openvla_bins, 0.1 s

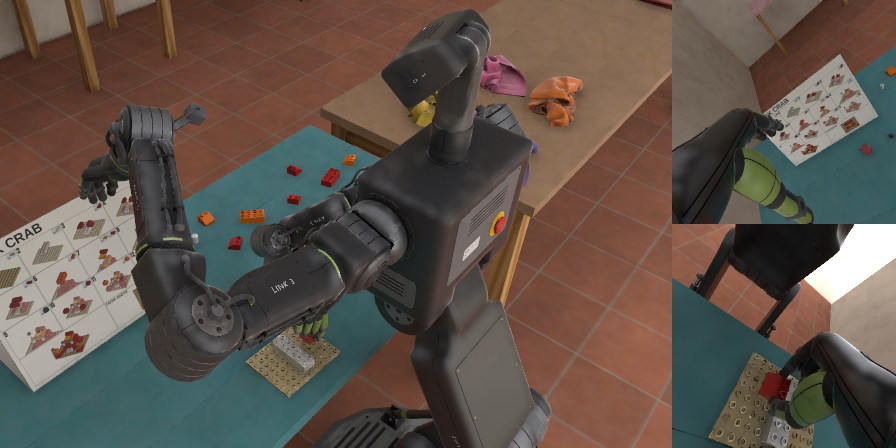R -57 226 1419, -5 77 64, 72 47 -51, 15, tips 15 26 124, 15 67 125, 7 45 63, -10 42 56, -22 41 51. L -331 -28 1076, -3 76 65, 77 43 -47, 96, tips 15 12 123, 21 -106 124, 4 -106 125, -13 -107 122, -28 -104 102. Base. Camera 1164, 4 -76 -65

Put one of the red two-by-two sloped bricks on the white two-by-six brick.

128 129 127 128 127 127 1 128 128 128 128 128 128 128 128 128 128 128 128 128 128 128 128 128 128 128 128 128 255 128 128 128 128 128 128 128 128 128 128 128 128 128 128 128 128 128 128
